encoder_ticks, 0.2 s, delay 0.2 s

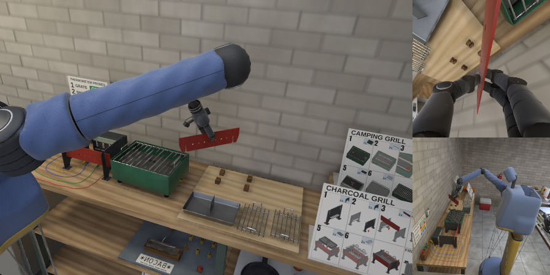R joints 115 45 -125 104 -69 -16 96, 869 -398 272, 40 -26 -88, 63 78 6, 0, tips 0 -11 176, 15 8 178, -15 9 177. Torso joints 854. Base. Camera -262 -894 932, 80 37 -48, 44 -90 5
3357,2555,626,3233,1262,1870,3142,0,0,-11,176,15,8,178,-15,9,177,854,0,0,2048

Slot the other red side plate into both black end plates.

3382,2582,642,3350,1328,1872,2965,0,0,10,165,15,-10,169,-15,-7,170,854,0,0,2048
